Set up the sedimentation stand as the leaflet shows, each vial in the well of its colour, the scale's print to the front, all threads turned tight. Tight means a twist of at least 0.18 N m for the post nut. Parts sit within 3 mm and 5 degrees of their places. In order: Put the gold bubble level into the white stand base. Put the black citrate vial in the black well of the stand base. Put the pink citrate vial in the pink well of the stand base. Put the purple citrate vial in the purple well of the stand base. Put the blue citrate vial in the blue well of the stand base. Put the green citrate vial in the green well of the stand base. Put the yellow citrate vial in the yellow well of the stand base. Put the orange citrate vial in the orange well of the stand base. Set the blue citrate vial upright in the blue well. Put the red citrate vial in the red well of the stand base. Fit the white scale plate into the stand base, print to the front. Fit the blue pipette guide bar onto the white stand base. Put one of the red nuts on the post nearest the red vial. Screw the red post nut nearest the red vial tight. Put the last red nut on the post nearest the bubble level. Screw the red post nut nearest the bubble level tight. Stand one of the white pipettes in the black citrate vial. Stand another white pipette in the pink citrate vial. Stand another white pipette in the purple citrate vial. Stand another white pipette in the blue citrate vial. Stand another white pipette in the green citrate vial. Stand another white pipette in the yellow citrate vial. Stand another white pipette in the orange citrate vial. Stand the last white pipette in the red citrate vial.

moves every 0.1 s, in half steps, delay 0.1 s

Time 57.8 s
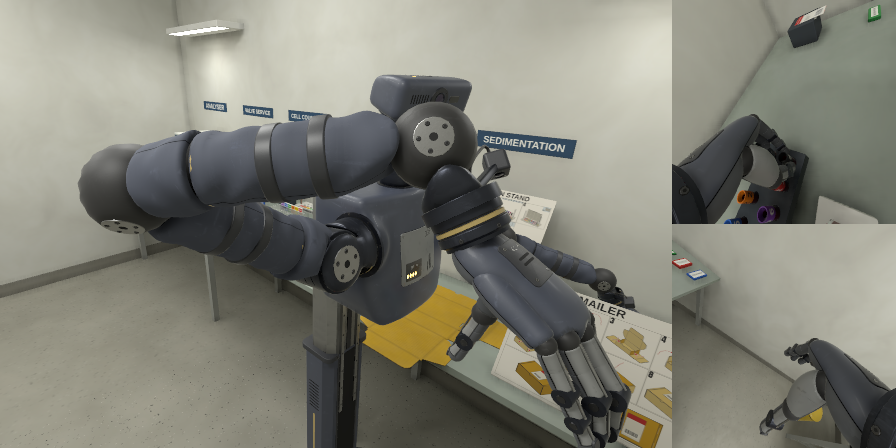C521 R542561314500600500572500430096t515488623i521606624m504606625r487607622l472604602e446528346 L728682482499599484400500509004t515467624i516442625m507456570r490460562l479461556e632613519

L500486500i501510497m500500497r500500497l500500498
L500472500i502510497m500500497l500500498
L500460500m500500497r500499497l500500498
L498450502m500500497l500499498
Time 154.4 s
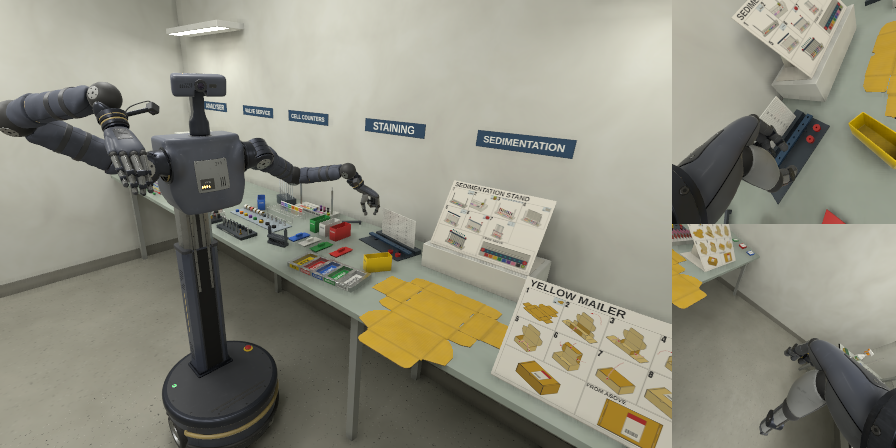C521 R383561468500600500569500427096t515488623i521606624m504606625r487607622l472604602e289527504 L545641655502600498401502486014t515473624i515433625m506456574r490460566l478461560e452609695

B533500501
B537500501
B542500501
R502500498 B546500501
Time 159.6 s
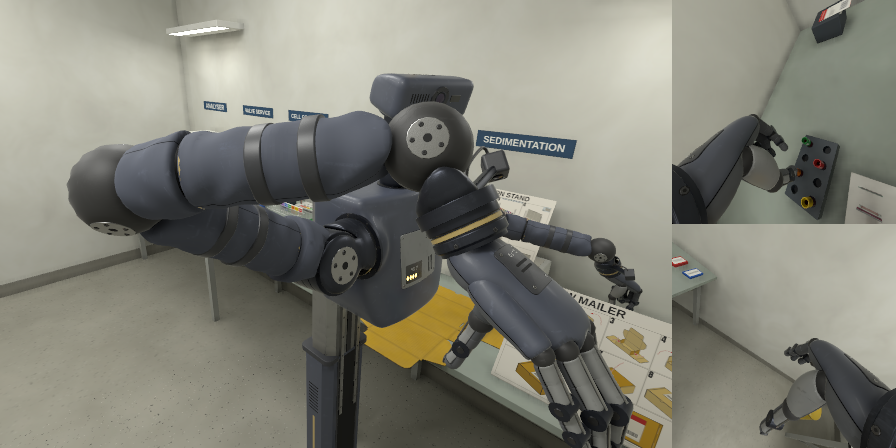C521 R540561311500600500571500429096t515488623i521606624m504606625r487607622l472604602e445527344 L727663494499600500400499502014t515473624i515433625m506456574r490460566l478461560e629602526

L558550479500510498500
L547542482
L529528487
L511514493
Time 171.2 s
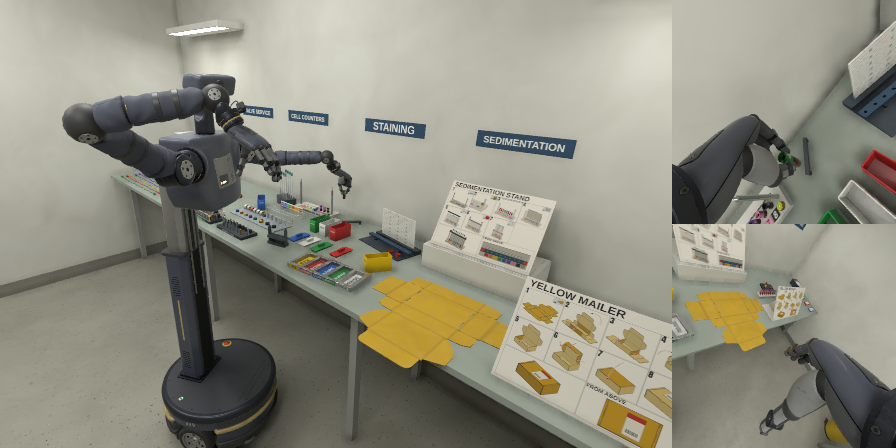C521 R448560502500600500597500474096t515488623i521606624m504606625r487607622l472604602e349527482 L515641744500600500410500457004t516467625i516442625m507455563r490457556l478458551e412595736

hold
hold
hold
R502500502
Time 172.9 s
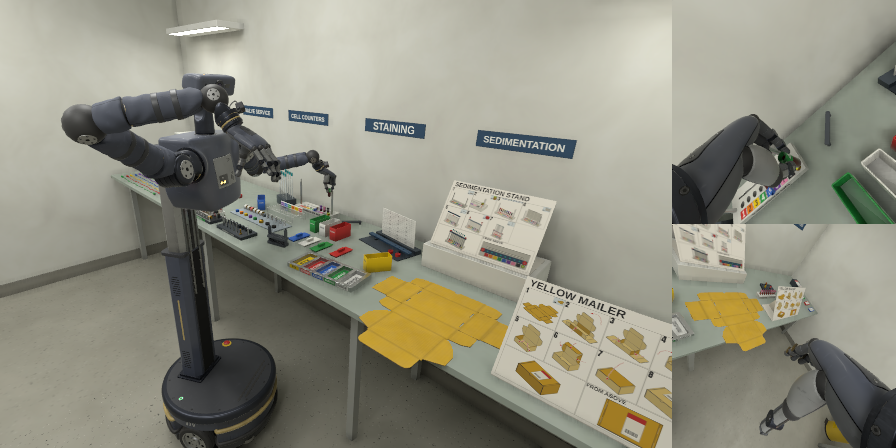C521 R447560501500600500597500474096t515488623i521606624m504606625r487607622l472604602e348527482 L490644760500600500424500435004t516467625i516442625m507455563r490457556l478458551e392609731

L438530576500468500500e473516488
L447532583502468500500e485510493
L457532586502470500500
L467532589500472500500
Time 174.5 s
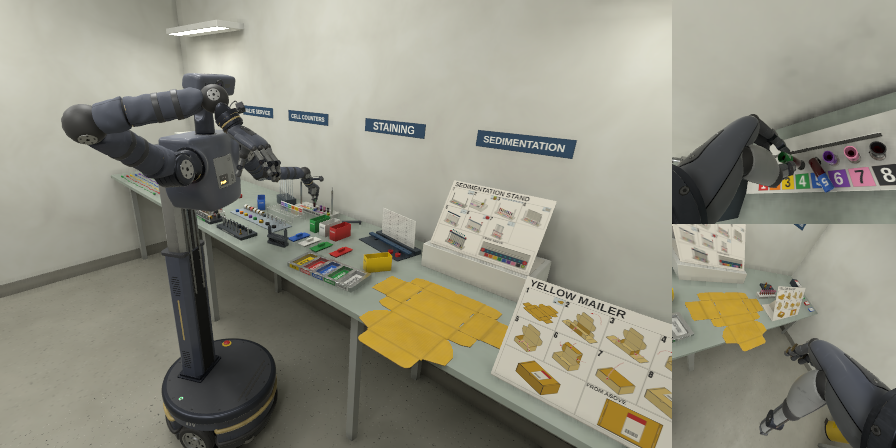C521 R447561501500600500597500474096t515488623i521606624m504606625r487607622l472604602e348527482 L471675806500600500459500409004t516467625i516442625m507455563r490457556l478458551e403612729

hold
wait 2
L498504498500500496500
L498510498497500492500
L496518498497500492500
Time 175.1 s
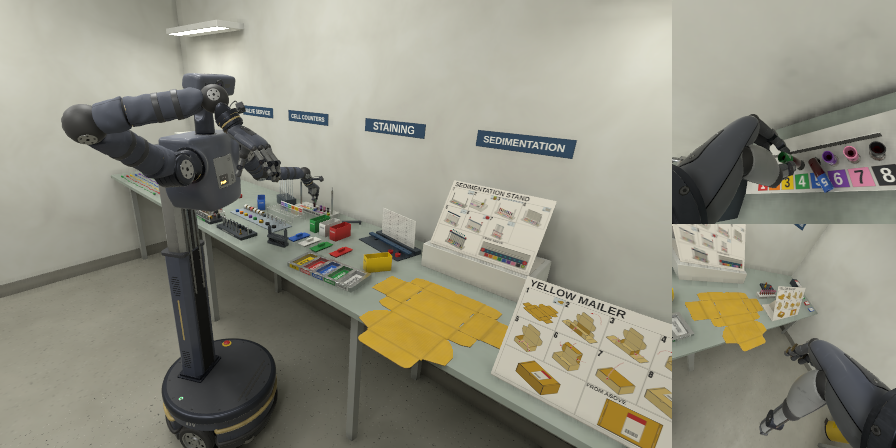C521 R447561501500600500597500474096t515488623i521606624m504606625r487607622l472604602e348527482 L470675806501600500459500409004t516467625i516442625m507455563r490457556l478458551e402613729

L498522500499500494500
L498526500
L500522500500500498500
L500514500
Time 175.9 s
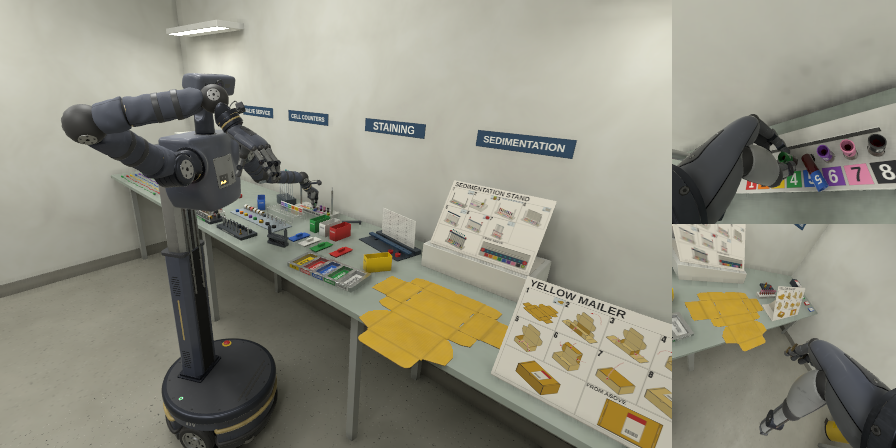C521 R447561501500600500597500474096t515488623i521606624m504606625r487607622l472604602e348527482 L470681806505600499459501409004t516467625i516442625m507455563r490457556l478458551e403615727

L500500500t500497499i500503499
Lt500501500i500499500
Lt500502500i500498500
Lt500503500i500497500
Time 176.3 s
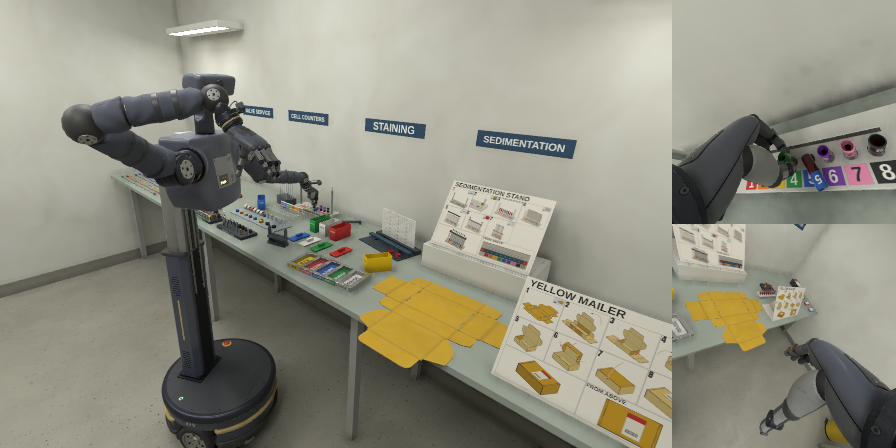C521 R447561501500600500597500474096t515488623i521606624m504606625r487607622l472604602e348527482 L470681806505600499459501409006t516468625i516440625m507455563r490457556l478458551e403615727

Lt500504500i500496500
Lt500505500i500494500m500502503r500502503l501502502
Li499495500m500501504r500502506l500501503
Lm500501508r500500505l501502506
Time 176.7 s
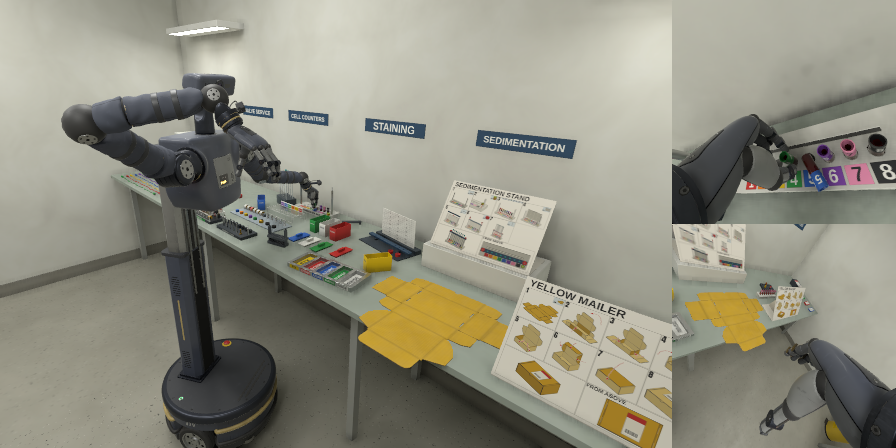C521 R447561501500600500597500474096t515488623i521606624m504606625r487607622l472604602e348527482 L470681806505600499459501409013t516473625i516435625m507456564r490459558l479459552e403615727

Lm500501507r500500503l500501504
Lm500500504r500500502
Lt499500500m499500502r500500502l500500502
L500496500m499500502r500500502
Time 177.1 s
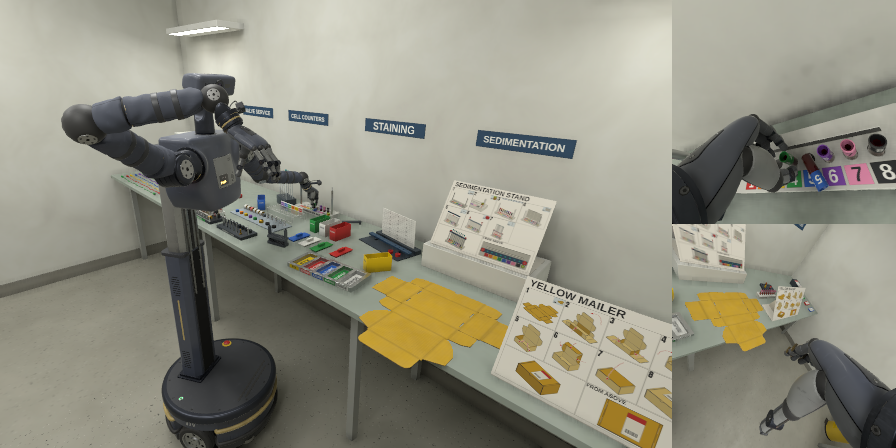C521 R447561501500600500597500474096t515488623i521606624m504606625r487607622l472604602e348527482 L470681806505600499459501409015t516474625i515432625m507457571r490459563l478460557e403615727

L500484500r500500502l500500502
L500470500m500499502e485486509
L500466496r500501501
L503468492r500501501
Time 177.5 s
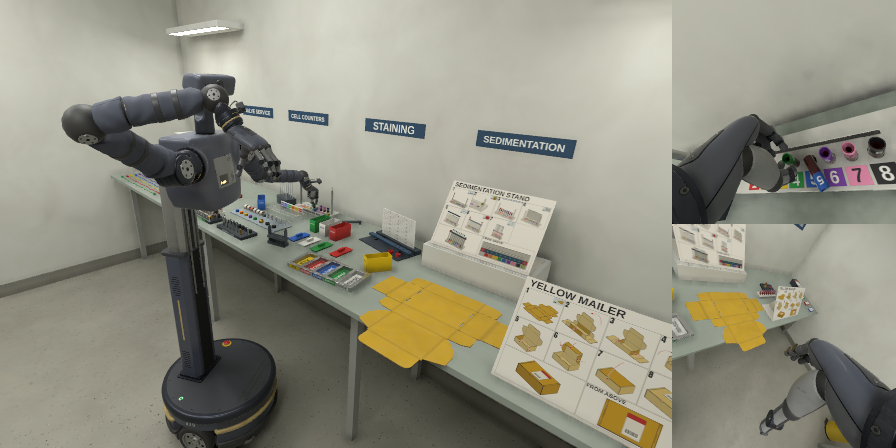C521 R447561501500600500597500474096t515488623i521606624m504606625r487607622l472604602e348527482 L470677806505600499459501409015t515474625i515432625m506457574r490459565l478460559e401613729

L506470473500504500500
L512468453500508500500
L516462432500516502500l501501501
L521454420500522502500
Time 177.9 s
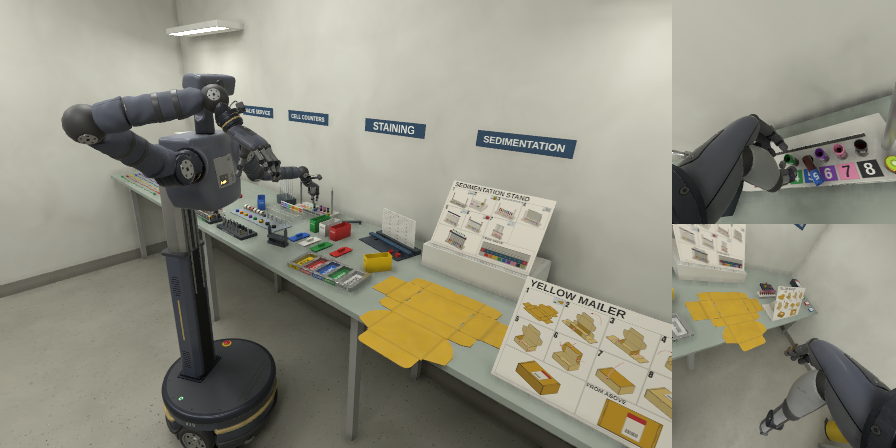C521 R447561501500600500597500474096t515488623i521606624m504606625r487607622l472604602e348527482 L472670798505600499456501410015t515474625i515432625m506456574r490460566l478460559e393614728

L523450414500528502500
L525452412500532502500
L525454412500534502500
L526454409500534502500e480486506
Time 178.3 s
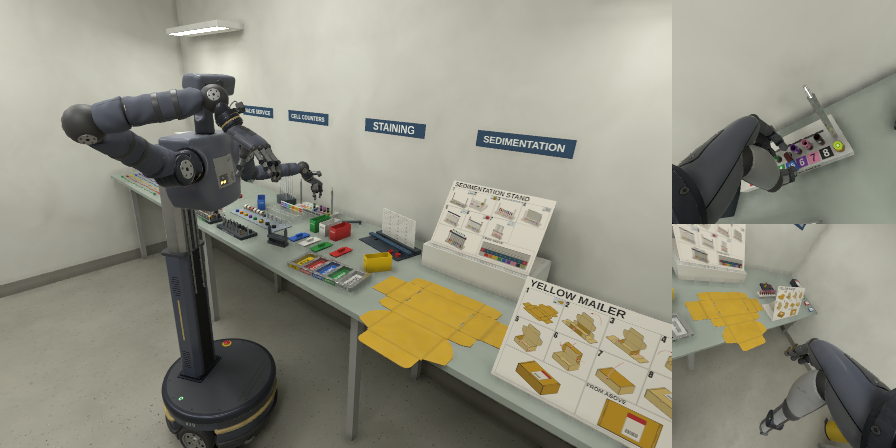C521 R447561501500600500597500474096t515488623i521606624m504606625r487607622l472604602e348527482 L477660780504600499438502422015t515474625i515432625m506456574r490460566l479461560e386614728

L526452409500534502500e487482509
L526452409500534502500
L526454409500532502500
L524458410500530504500
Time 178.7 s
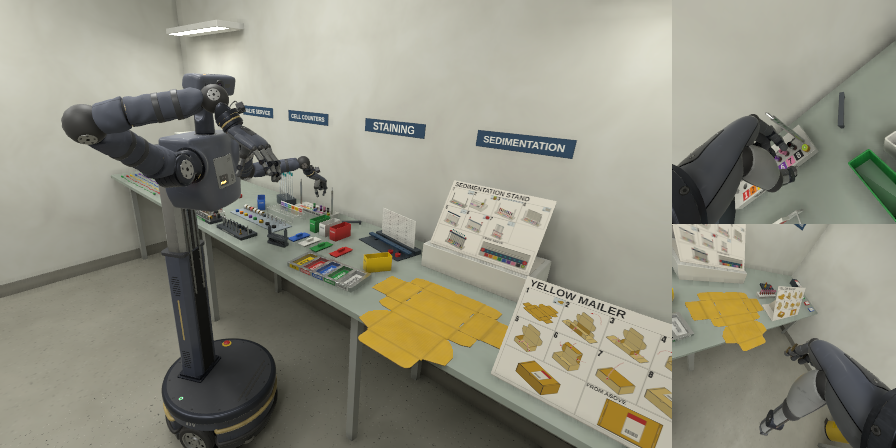C521 R447561501500600500597500474096t515488623i521606624m504606625r487607622l472604602e348527482 L483649761502600500421501439015t515474625i515432625m506456574r490460566l479461560e384611729

L523462414500526502500
L521466422498522502500
L515472441498516500500e513486509
L509482459500508500500
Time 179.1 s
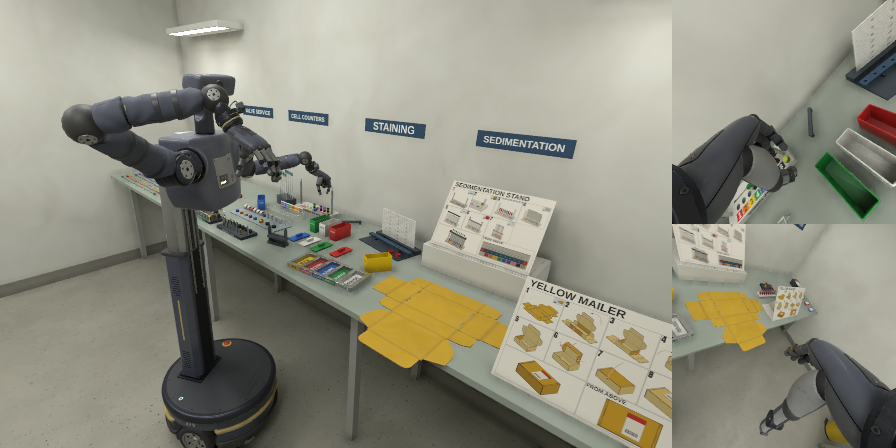C521 R447561501500600500597500474096t515488623i521606624m504606625r487607622l472604602e348527482 L487641743500600500411500455015t515474625i515432625m506456574r490460566l479461560e386608731

L504492480
hold
hold
hold
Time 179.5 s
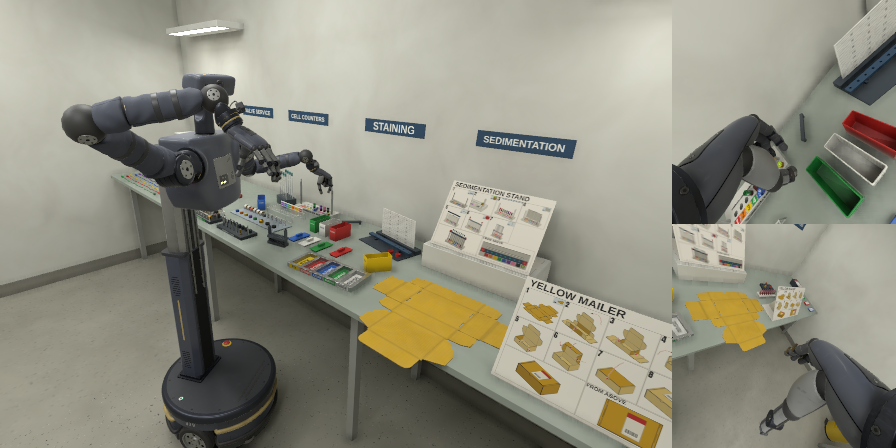C521 R447561501500600500597500474096t515488623i521606624m504606625r487607622l472604602e348527482 L488640739500600500410500456015t515474625i515432625m506456574r490460566l479461560e387608731

B500500497
B500500487
B500500473
R498500498 L502498498500502500500 B500500459
R498500496 L502498496 B500500447
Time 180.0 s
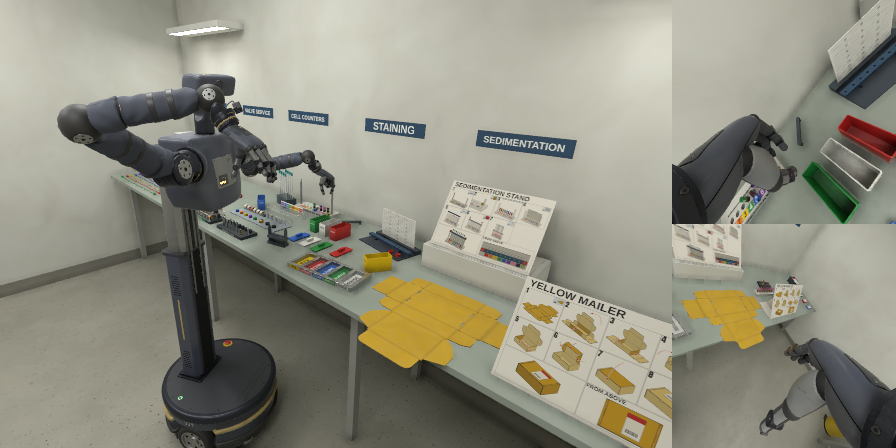C521 R442560497500600500595500469096t515488623i521606624m504606625r487607622l472604602e339527484 L495640733500600500408500461015t515474625i515432625m506456574r490460566l479461560e395608729

B500500438
R498500498 B500500431
L500500498 B500500427
R498500500 B500500425
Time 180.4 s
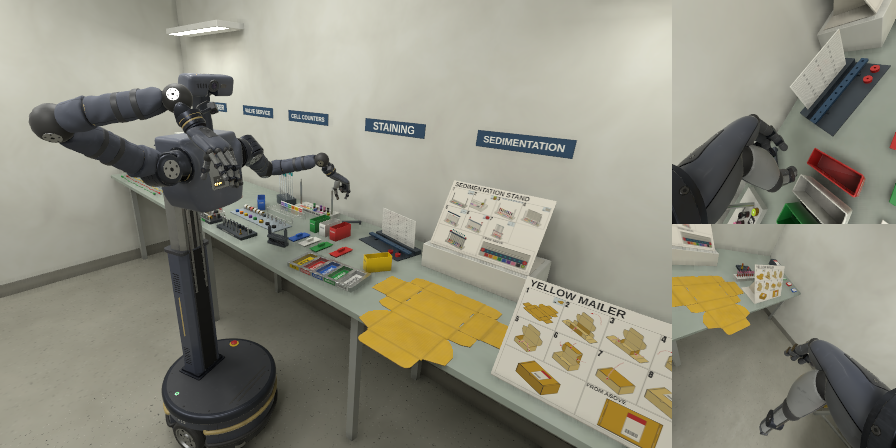C521 R419561485500600500587500451096t515488623i521606624m504606625r487607622l472604602e315528492 L516640706500600500402500480015t515474625i515432625m506456574r490460566l479461560e419608721

B500500426
B500500430
B500500438
B500500447
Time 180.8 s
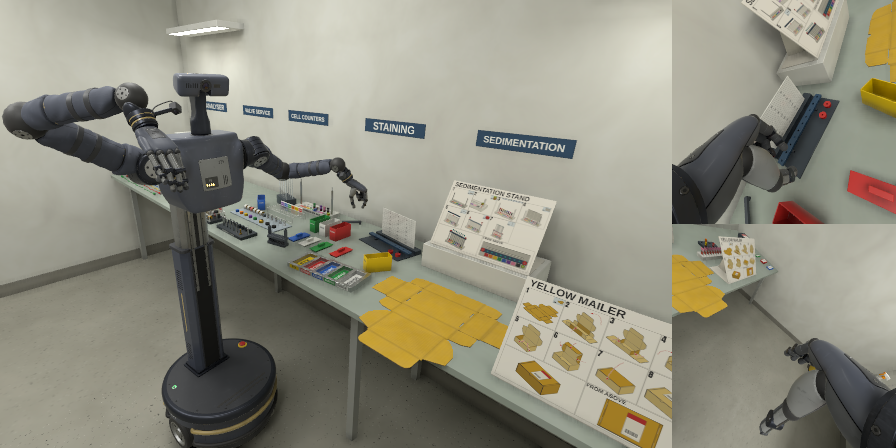C521 R391561476500600500575500434096t515488623i521606624m504606625r487607622l472604602e292528505 L534640671500600500400500502015t515474625i515432625m506456574r490460566l479461560e442607708

L500500502 B500500458
R502498502 B500500471
L500500504 B500500486
R504500502 L501500506 B501500497
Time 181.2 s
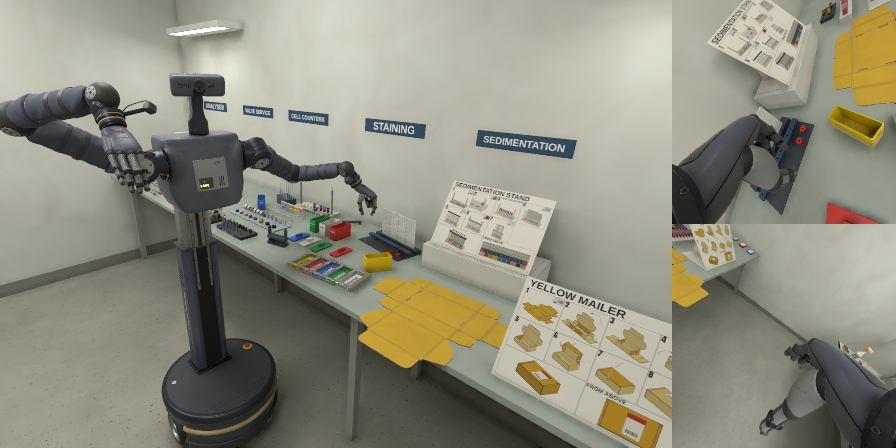C521 R376560474500600500567500426096t515488623i521606624m504606625r487607622l472604602e282528512 L540640652500600500401500513015t515474625i515432625m506456574r490460566l479461560e451607700

B505500501
B511500501
B516500501
B521500501
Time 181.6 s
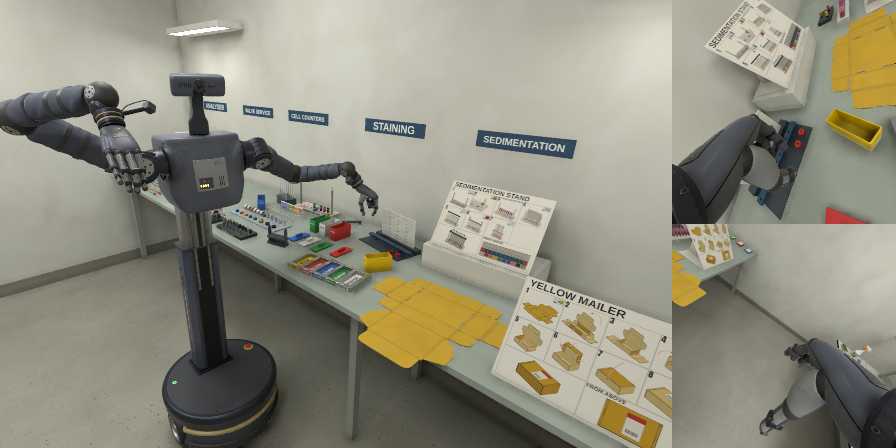C521 R377560474500600500567500426096t515488623i521606624m504606625r487607622l472604602e284527511 L541640651500600500401500513015t515474625i515432625m506456574r490460566l479461560e452608699

B526500501
B532500501
R502500498 B537500501
L502502498 B541500502
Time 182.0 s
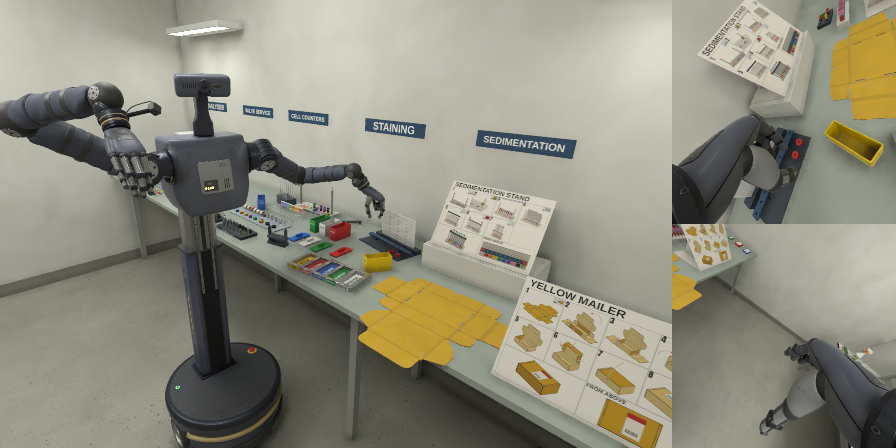C521 R386560464500600500567500426096t515488623i521606624m504606625r487607622l472604602e295527499 L549640642500600500401500513015t515474625i515432625m506456574r490460566l479461560e461608688

B545500502
B549500502
B553500502
B557500502
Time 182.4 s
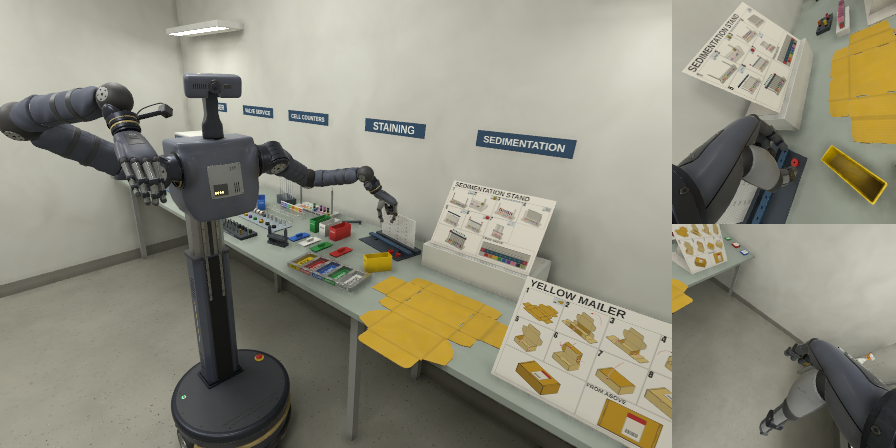C521 R401560449500600500567500426096t515488623i521606624m504606625r487607622l472604602e309527483 L563640628500600500401500512015t515474625i515432625m506456574r490460566l479461560e475608673

B561500502
B564500502
B566500502
B568500502
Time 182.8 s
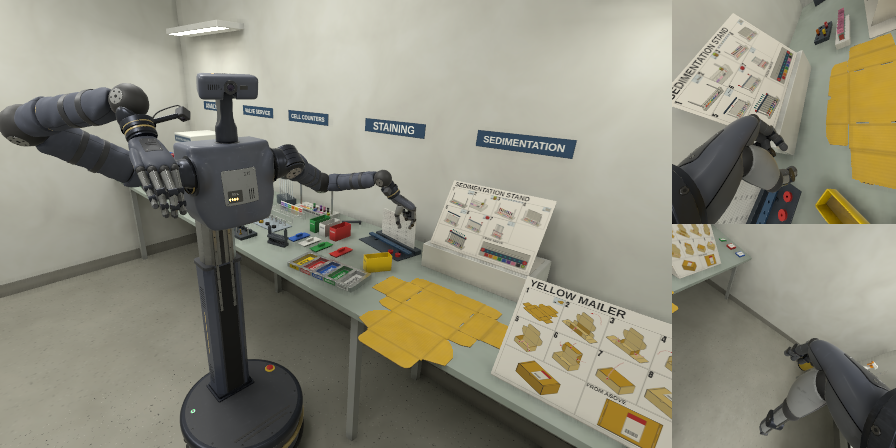C521 R419560429500600500568500427096t515488623i521606624m504606625r487607622l472604602e328527463 L581640609500600500401500512015t515474625i515432625m506456574r490460566l479461560e493608653

B570500503
B572500503
B574500503
B575500502
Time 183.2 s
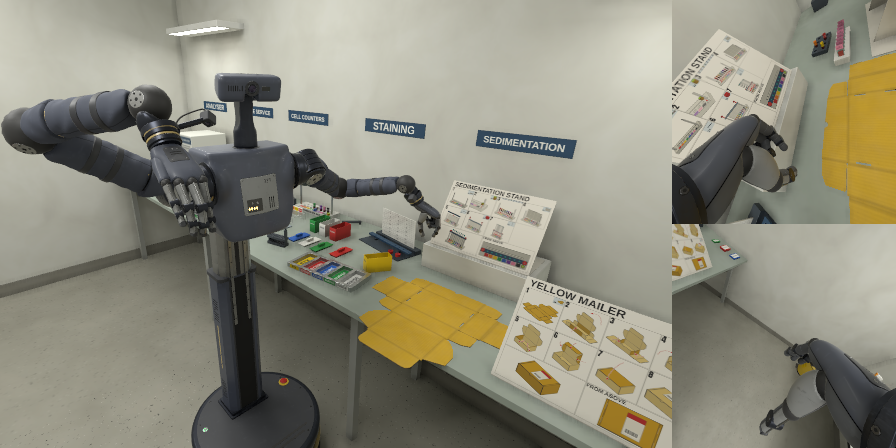C521 R441560407500600500568500427096t515488623i521606624m504606625r487607622l472604602e350527440 L601640588500600500401500511015t515474625i515432625m506456574r490460566l479461560e513608631

B575500503
B575500503
B575500503
B575500502
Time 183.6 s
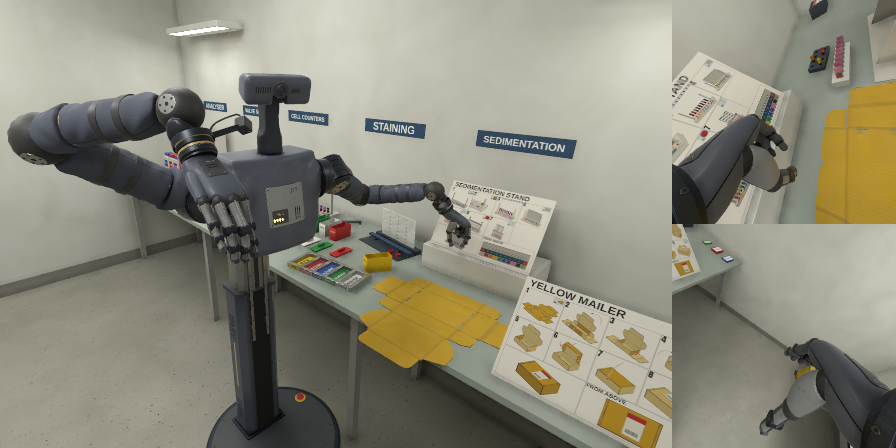C521 R464561383500600500569500428096t515488623i521606624m504606625r487607622l472604602e373527415 L623640565500600500401500510015t515474625i515432625m506456574r490460566l479461560e535608608

B574500502
B572500503
B570500503
B568500503
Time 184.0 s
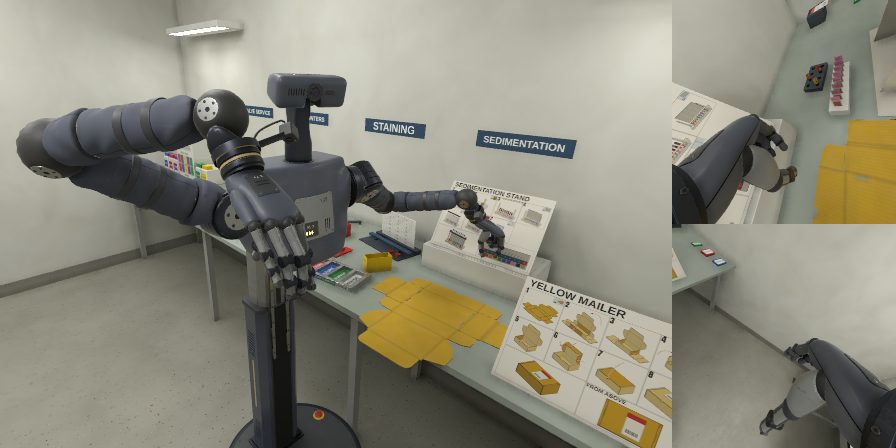C521 R487561360500600500569500428096t515488623i521606624m504606625r487607622l472604602e395527392 L645640544500600500400500510015t515474625i515432625m506456574r490460566l479461560e556608586

B566500502
B563500502
B560500502
B557500502
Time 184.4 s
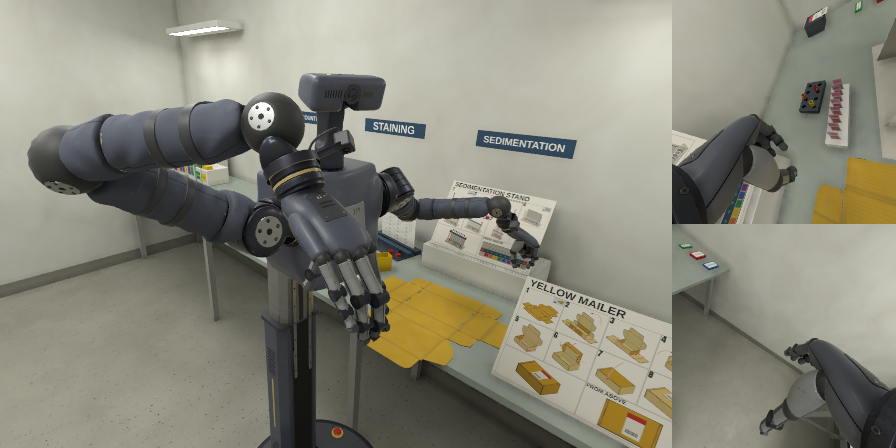C521 R508561340500600500570500428096t515488623i521606624m504606625r487607622l472604602e415527372 L664640524500600500400500509015t515474625i515432625m506456574r490460566l479461560e575608567

B553500502
B549500502
B545500502
B541500501
